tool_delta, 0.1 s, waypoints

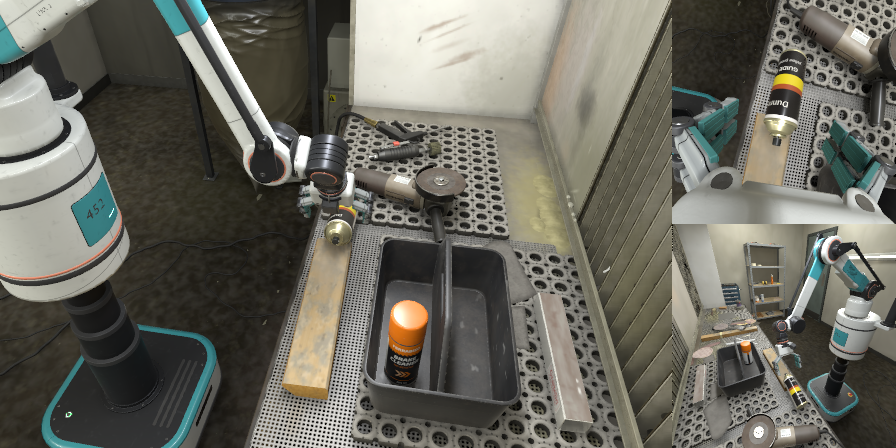R 3 718 857, 8 87 48, 99 0 -16, 120. Camera 866, 0 66 75, 100 0 0

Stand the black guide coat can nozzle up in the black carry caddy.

R500500538500500499500
